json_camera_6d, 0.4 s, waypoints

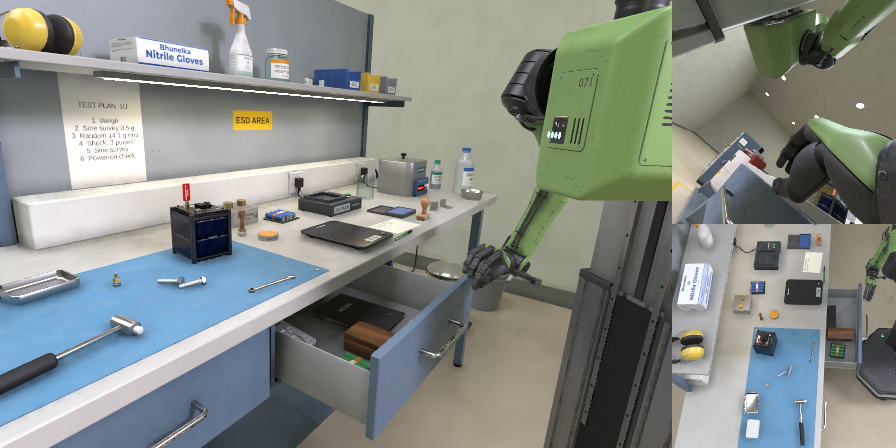R 324 129 945, -72 54 -44, -22 -77 -60, 15, tips 15 32 124, 21 62 125, 4 62 125, -12 63 121. Camera 532, 4 -96 -26
{"arm": {"position": [0.324, 0.129, 0.945], "rotation": [0.665, 0.331, -0.670, -0.216, -0.774, -0.596], "gripper": 0.015, "thumb": [0.015, 0.032, 0.124], "index": [0.021, 0.062, 0.125], "middle": [0.004, 0.062, 0.125], "ring": [-0.012, 0.063, 0.121]}}

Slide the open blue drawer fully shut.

{"arm": {"position": [0.345, 0.199, 0.958], "rotation": [0.480, 0.393, -0.784, -0.401, -0.697, -0.595], "gripper": 0.015, "thumb": [0.015, 0.031, 0.124], "index": [0.021, 0.062, 0.125], "middle": [0.004, 0.062, 0.125], "ring": [-0.012, 0.063, 0.121]}}
